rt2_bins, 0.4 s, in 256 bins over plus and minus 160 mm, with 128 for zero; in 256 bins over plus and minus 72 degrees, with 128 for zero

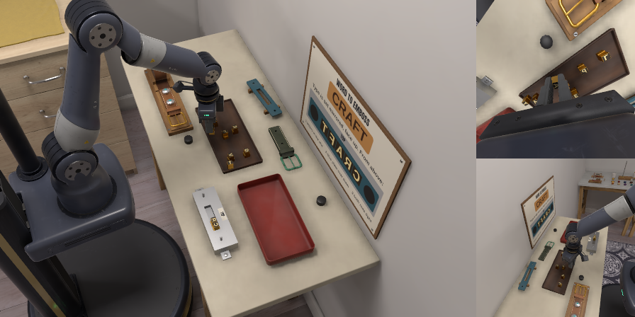R 452 39 68, 0 0 -100, 43 90 0, 13. Base. Camera 116 -862 1117, 27 56 -78, 90 -44 0

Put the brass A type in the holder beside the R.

0 101 66 142 129 128 91 239 128 128 128
